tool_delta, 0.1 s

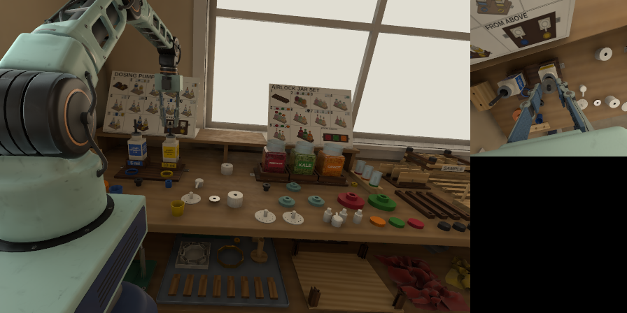R -250 213 930, 1 100 0, 100 -1 2, 35. Base. Camera 1289, 3 35 94, 100 -8 0

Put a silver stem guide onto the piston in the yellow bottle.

R500500504500500500465 B500500500
